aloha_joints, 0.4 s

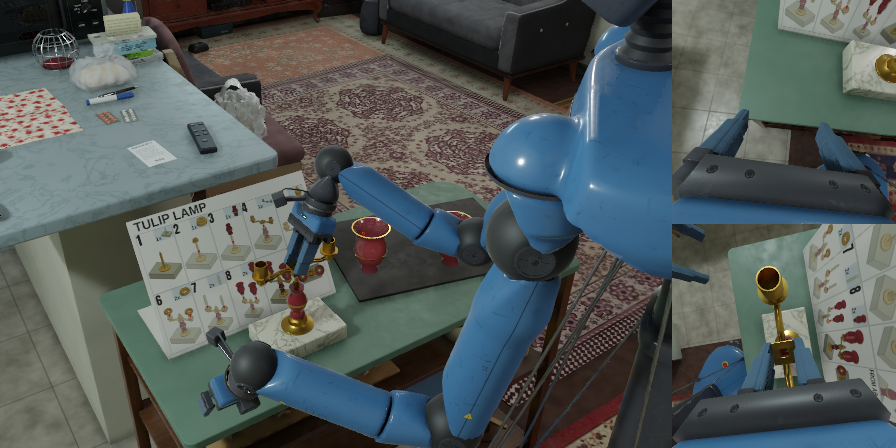R joints -19 30 92 19 -104 140, 589 44 920, 16 37 -91, 92 -40 0, 30. L joints 25 5 106 27 -88 133, 533 327 819, 51 -27 -82, -45 -89 2, 94. Torso joints 618. Base. Camera -124 999 1783, 46 -71 -54, -84 -55 0
[0.434, 0.084, 1.856, 0.467, -1.542, 2.324, 1.00, -0.329, 0.521, 1.604, 0.325, -1.816, 2.441, 0.32, 0.618, 0.000, 0.000, 0.000]

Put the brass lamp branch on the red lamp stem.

[0.434, 0.083, 1.857, 0.467, -1.542, 2.324, 1.00, -0.329, 0.504, 1.588, 0.323, -1.785, 2.431, 0.00, 0.618, 0.000, 0.000, 0.000]
